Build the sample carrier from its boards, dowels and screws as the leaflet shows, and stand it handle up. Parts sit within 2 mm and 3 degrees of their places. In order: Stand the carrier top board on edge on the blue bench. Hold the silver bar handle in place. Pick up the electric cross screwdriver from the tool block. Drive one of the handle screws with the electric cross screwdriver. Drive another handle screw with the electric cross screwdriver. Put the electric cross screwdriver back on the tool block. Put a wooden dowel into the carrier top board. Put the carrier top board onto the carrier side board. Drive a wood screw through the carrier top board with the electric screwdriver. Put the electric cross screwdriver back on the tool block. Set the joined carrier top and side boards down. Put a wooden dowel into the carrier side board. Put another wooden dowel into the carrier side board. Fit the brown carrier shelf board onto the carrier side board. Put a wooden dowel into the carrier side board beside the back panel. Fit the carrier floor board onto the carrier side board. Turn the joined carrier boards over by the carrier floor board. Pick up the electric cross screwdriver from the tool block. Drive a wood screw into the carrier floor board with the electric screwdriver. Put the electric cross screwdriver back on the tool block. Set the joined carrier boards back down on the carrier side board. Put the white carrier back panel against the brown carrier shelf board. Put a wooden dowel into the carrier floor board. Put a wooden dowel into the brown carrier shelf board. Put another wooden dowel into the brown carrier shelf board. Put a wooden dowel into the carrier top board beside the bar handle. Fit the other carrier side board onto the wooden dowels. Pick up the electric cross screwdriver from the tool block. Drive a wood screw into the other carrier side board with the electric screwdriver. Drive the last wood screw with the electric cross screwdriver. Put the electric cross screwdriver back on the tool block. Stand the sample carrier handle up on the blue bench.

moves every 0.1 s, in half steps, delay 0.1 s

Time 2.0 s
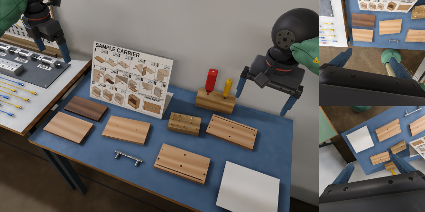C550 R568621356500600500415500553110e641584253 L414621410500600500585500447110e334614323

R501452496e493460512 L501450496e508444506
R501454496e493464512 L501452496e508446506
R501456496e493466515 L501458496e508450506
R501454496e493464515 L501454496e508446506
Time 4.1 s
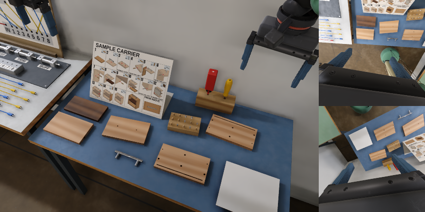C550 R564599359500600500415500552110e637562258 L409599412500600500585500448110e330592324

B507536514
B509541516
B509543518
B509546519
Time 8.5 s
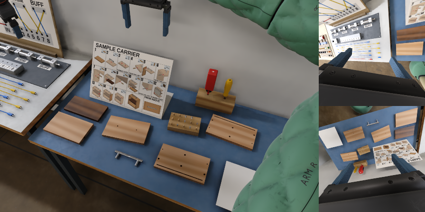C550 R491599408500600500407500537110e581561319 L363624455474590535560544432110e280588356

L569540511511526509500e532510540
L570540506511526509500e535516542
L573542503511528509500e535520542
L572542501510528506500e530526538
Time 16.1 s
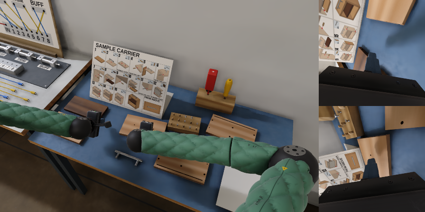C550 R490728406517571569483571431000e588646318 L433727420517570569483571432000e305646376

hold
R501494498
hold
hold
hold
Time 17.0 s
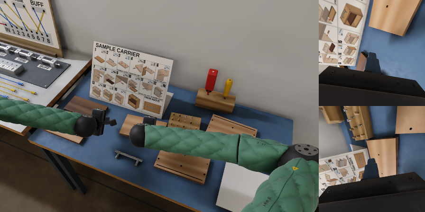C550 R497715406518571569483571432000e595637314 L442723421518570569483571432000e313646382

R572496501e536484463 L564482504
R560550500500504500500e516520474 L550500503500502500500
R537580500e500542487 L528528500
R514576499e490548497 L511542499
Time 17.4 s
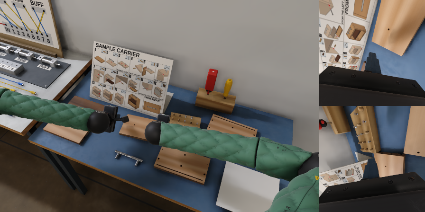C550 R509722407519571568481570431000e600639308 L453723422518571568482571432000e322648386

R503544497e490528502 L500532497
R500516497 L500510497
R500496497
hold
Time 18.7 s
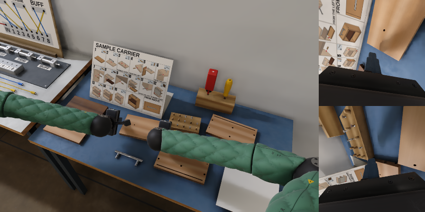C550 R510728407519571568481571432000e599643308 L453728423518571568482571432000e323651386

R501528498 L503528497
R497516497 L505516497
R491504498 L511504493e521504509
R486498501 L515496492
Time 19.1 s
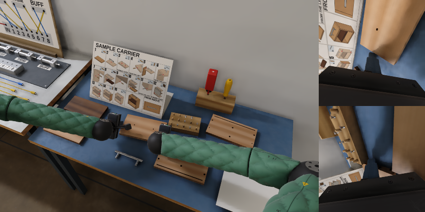C550 R509735407519571568481570432000e598647308 L454735422519571568481571432000e325654386

R486498501 L516496493
R484498500 L516496493
hold
hold
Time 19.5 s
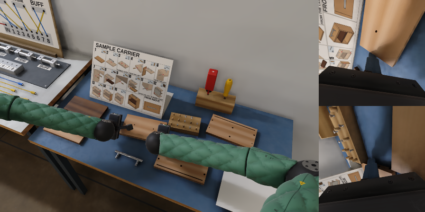C550 R509735407521571568481571432000e597647309 L455735422517571569481571432000e326654386

R484474500e494490510 L516474493
R482452500e498476512 L515452492497504497500
R477436499492496506500e499458517 L509436489488504498500
R469438497481496510500 L500438487477502502500
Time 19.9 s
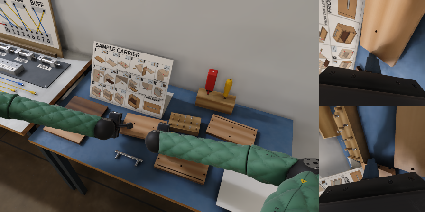C550 R509731407521571567481570432000e597645309 L455731422516571568481570432000e326652387

R459448497467498514500 L492450488466502506500
R453464494457498517500 L486464486457504508500
R450474495452496517500 L480474486448504509500
R448482493451496519500 L480480483447502508500
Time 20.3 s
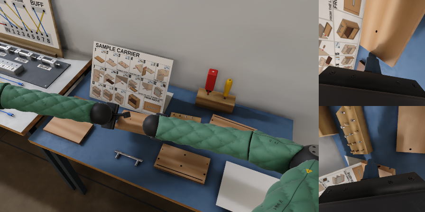C550 R504722406516585550477553418000e596635314 L450722421511585552478553418000e322643388

R450484492451498519500e459484546 L481486482448502509500
R448486490451498519500 L480486483448502509500
R450486492452498520500 L482486485448502509500e514484512
R448486490452498520500 L482484485448502509500e520486514
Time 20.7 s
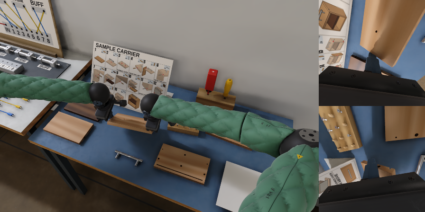C550 R497720405508598517474519405000e590630322 L443720419502598518475518405000e320637388

R448484493452500520500 L480484483448502509500
R447484492451500519500 L480484483448500509500
R448482490451500519500 L480482483448500509500
R448484490452500520500 L483484483450500507500
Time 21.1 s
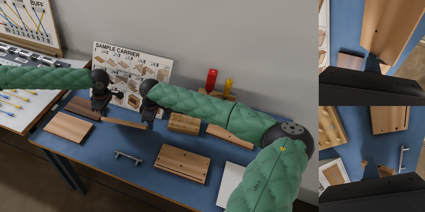C550 R489719403496597477474477406000e579634331 L434719417492597478475477406000e322634390

R448488490452500520500e429542542 L483488483450500507500
R448496490452500520500e420548543 L483494483448498509500
R448510490452500520500e414558540 L483508483448498509500
R451520490455502517500 L484520482452498507500
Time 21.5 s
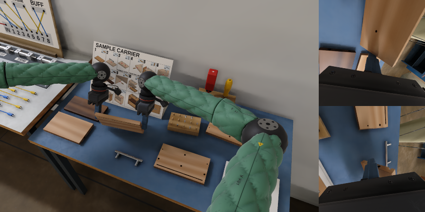C550 R483718401488585449477448418000e570639336 L428718416484585450479447418000e326636391

R461516494471502513500 L496516486469498503500
hold
hold
hold
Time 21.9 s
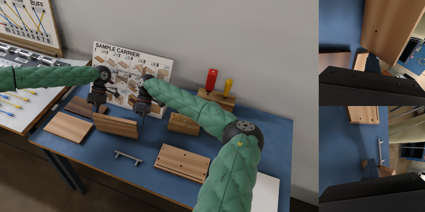C550 R478722400483571431481429432000e561647339 L423722415480571432482429432000e329641392

hold
hold
hold
R483500502 L516500493
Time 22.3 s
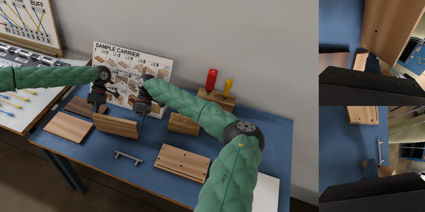C550 R478722400483571431481429432000e561647339 L423721415480571432482429431000e330641392

R483502499 L518504491
R483504499 L518506491501498496500
R484504500503502503500 L519504493
L518500494
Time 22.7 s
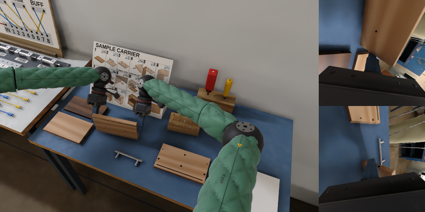C550 R478723400483571431482429432000e560648339 L423723414480571433482430431000e330642392

hold
R484502500502504504500
hold
hold
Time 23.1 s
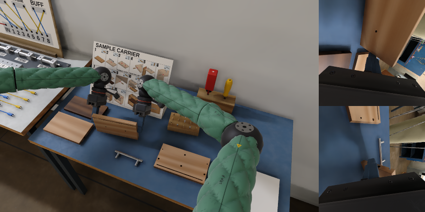C550 R478723400483571432482429432000e560648339 L423723415480571433482430431000e330642392

R490502497 L511500493
R497502495 L504500495
R505502494 L497500497
R512500492 L490498499e502496501
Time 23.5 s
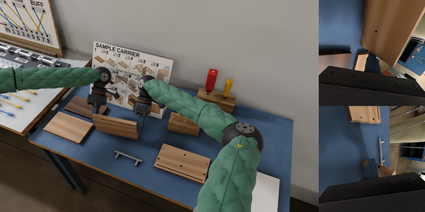C550 R478724400482571432482430431000e561649339 L423723415481571432481430431000e329643392

R514496493 L490496499e506500502
Le510502503
L498496496
hold
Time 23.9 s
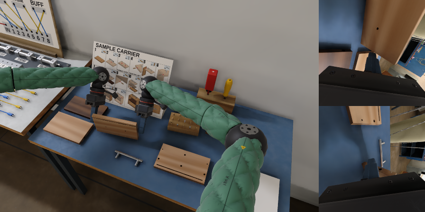C550 R480724399481571432482430431000e563649338 L422724415482571432481430431000e328641391

hold
hold
R507456495 L496456499
R515416494e513462503 L487414500500500500528
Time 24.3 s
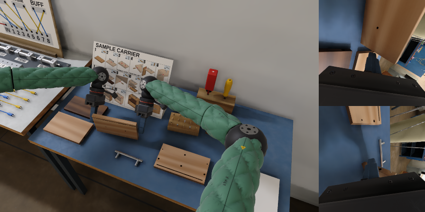C550 R480723399481571432481430431000e564648337 L421723415482571432481430431000e327640391

R521396497503500500500e520450501 L480394496503496503500
R528402500507500498540e520450501 L470406486505490507500
R549420523521502494540e527446496 L450442463512476517500
R571438546535504490540e535440490 L431478442519462527500
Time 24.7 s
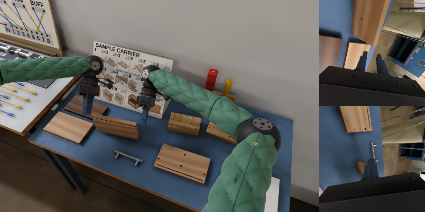C550 R484706399482573434481432429006e570638336 L417706414482572433485431429028e320633389

R583454559541504488530e536444485 L421504429523454532500
R591460563543504486500 L421512426524450533500
R592464564543504486500 L430516428523450532500
R594462568543504486500 L438516430523448532500e437486447
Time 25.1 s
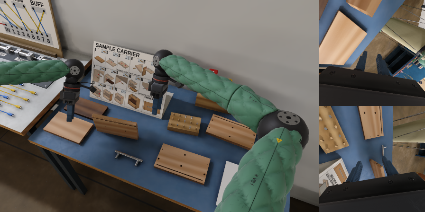C550 R502695412488591460473458413058e582623330 L400705399486580442527446420028e296627374

R595462567540502486500 L453516437523448532500e452486457
R594460565536502488500 L466516443523446529500e458486463
R592464564530502492500 L478518448524444528500
R591460563525502492500 L490516455522444526500
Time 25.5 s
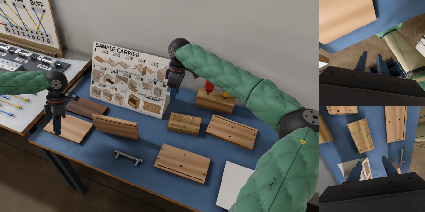C550 R521687427496599486469486406058e589616324 L391709387489586451566469431028e285624364

R588460560518502494500e495482506 L504514461521444525500
R591458560514502496500e488482514 L511516462522442524500
R592458558510500498500e482488519 L521516465522440521500e502506501
R589460556505500497500e475494524 L530516470520442519500
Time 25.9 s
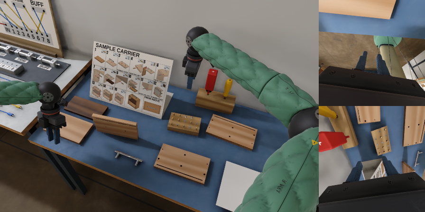C550 R540679440499600498467498405058e590611324 L391713379491592461592492461028e282625361

R589458556504500498500e467492530 L542514475520440517500
R586466553e459496536 L549518476520438517500
R572490545 L558514483521438515500
R550516531 L567512488521440512500
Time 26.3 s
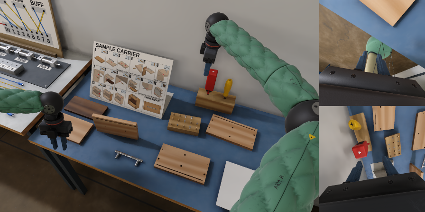C550 R558672452500600500468500405058e585609328 L400717375494596471600507504028e287627365

R527520515 L582514493519438511500
L593514494519438508500
L604514501516440506500e590532567
L609512507516442503500e597536565
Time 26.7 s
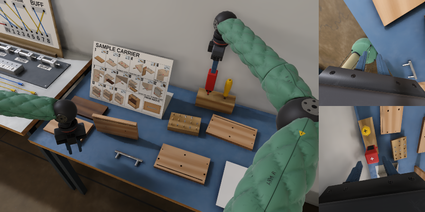C550 R563675455500600500468500405058e584611329 L418721374497598483587511547028e301633376

L613510511516444503500e604540563
L615512512514446502500e610544558
R500498497 L613510514514450502500e609538554
L612514515514452502500
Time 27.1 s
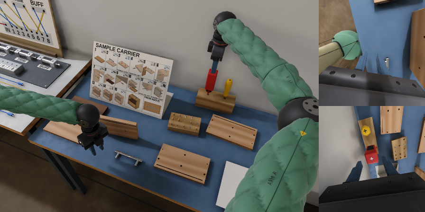C550 R563675455500600500468500405058e584610329 L438723376499600491566507575028e316639386

L595524511513460500500
L573534509508468499500
L539524504506480499500
L513506500
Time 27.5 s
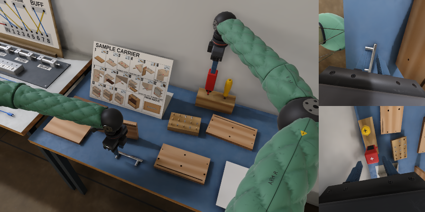C550 R563676455500600500468500405058e584610329 L459730380500600499539501592028e337648393

hold
hold
L497514497500502500500
L497530497
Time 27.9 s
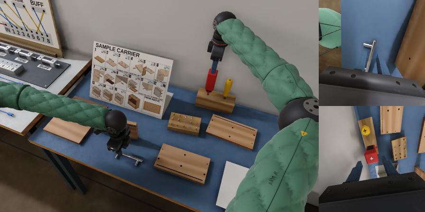C550 R563675455500600500468500405058e584610329 L460730380500600500538500593028e337649393

L500534497500502500500e511516499
L501524498e512508502
L501512498
hold
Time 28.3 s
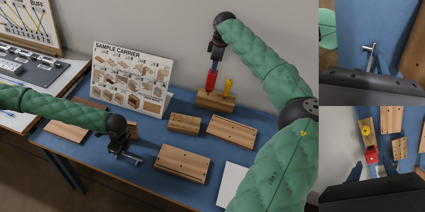C550 R563676455500600500468500405058e584610329 L459737380500600500539500592028e338651393

L500498497
L500498497500500500472
hold
hold
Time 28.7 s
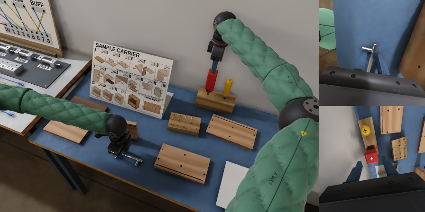C550 R563675455500600500468500405058e584610329 L459737379500600500539500592014e338651393

hold
hold
hold
R500532497500496500500
R500572497500494500500
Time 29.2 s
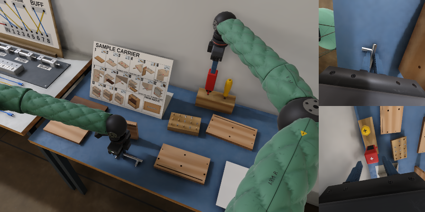C550 R563677455500600500469500405058e584612329 L459737379500600500539500592011e338651393

R498604496500494500500e468564526
R500602497e468560523
R500584497
R501550496 L500496497
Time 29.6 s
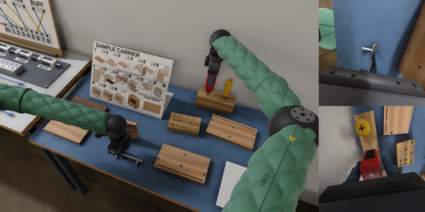C550 R563699455500600500471500404058e582622330 L459737380500600500539500592011e338651393

R500520497
hold
hold
R501496496500500500460
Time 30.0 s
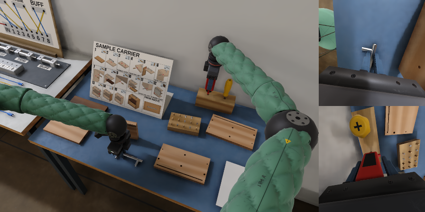C550 R562701455500600500471500404058e581624330 L459737379500600500539500592011e338651393

R501498496500500500460
R500498497500500500460
R501498496500500500460
R501498496500500500490
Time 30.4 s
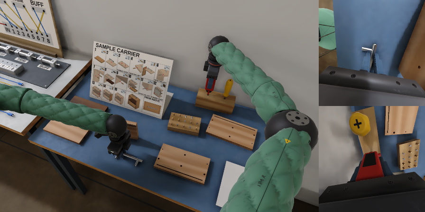C550 R562701455500600500471500404042e581624330 L459737380500600500539500592011e338651393

R501498496500500500490
R501498496500500500490
hold
hold
hold
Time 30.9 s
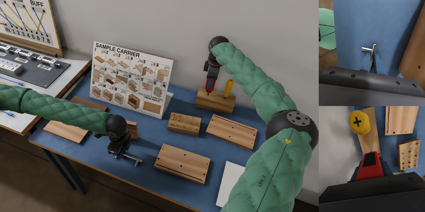C550 R562701455500600500471500404042e581624330 L459737380500600500539500592011e338651393

hold
R500460497 L501468498
R500422497e484472516 L497438500
R501396496e487458515 L477416512
R496396492e488464514 L455408520500498500500
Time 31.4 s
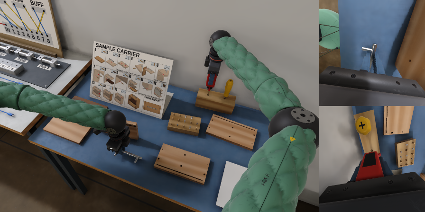C550 R563690455500600500471500404042e583617329 L458727381500600500539500592011e335646393

R475402474 L442402529
R455412454500498500500e511468491 L440406531499498502500e443446487
R441428440e520470483 L441406537499496502500e443442484
R434448429499498502500 L443410541
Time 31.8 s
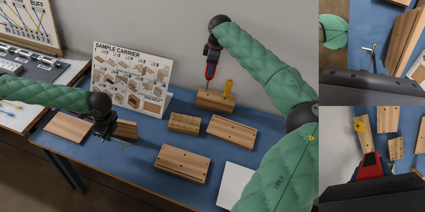C550 R554672448500600501472501404042e589608324 L445708388500600500537500593011e320634389

R426476423499496502500 L443416549500496500500
R423502423500496503500e517510483 L444420560499496502500
R427536429e509524492 L448432574
R436558436499498502500e505532497 L454444587499496502500
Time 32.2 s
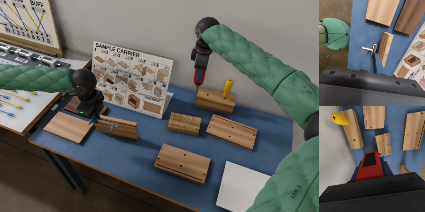C550 R539672432500600501474501403042e596608317 L433692400500600499535501594011e309624384

R458574454499498502500e496544505 L463462597
R478572474e494546508 L474478603500494500500
R493544489e489532509 L492504600500494500500e527504517
R498518493e488520511 L508536590500494500500e545514527
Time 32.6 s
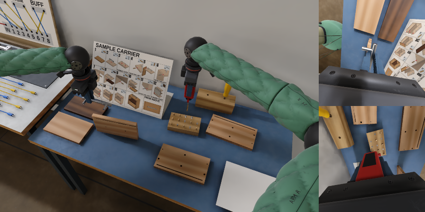C550 R533687426499600500475500403042e597615316 L427689422500600497531502595011e308624383

L532560561500496500500e560518534
L547588528500496500500
L560594506500496500500
L563596490
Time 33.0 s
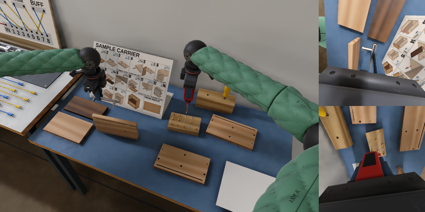C550 R533687426499600501475500403042e597615316 L436704431500600496528504596011e318629389

L564596480501498498500
L560592472501496498500e567552522
L539564457
L517536449
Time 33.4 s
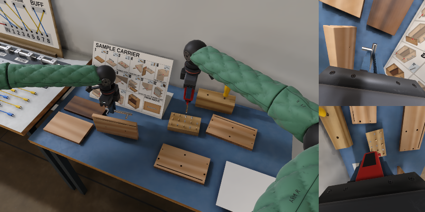C550 R533687426499600500475500403042e597615316 L446721428500600496526503596011e327637392

L502516460500500500500
hold
L501496496
hold
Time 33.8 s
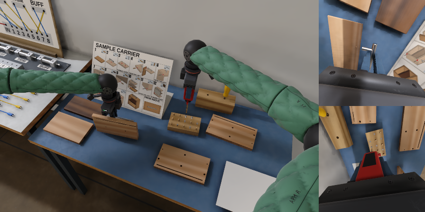C550 R533687426499600501475500403042e597615316 L447724422500600497526503596011e328639392

hold
hold
R500510497
R500522497500498500500
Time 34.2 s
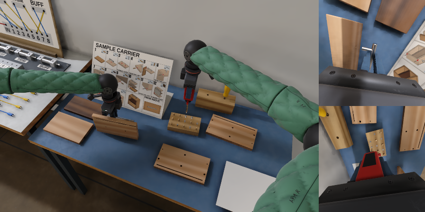C550 R533688427499600501475500403042e597615316 L447725422500600496526503596011e328639392

R500524497
R501512498
R501506496
R501502496
